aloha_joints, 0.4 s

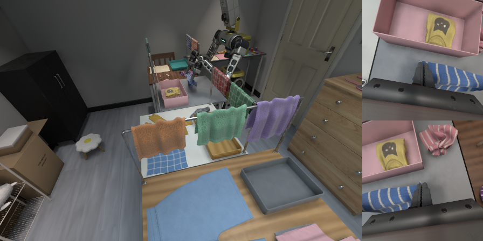R joints 22 10 -33 116 5 -106 35, 450 -101 947, 47 0 -89, 0 -100 0, 2. L joints 27 17 -40 116 13 -103 44, 452 100 945, 47 -1 -88, -1 -100 0, 2. Torso joints 485. Base. Camera 802 1453 1583, -12 -76 -64, -98 21 -6
[0.467, 0.294, -0.691, 2.022, 0.220, -1.802, 0.762, 0.02, 0.381, 0.169, -0.572, 2.025, 0.087, -1.846, 0.615, 0.02, 0.485, 0.000, 0.000, 0.000]

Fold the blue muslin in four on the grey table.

[0.467, 0.295, -0.690, 2.022, 0.220, -1.802, 0.761, 0.03, 0.333, 0.090, -0.506, 2.025, 0.002, -1.851, 0.517, 0.03, 0.485, 0.000, 0.000, 0.000]
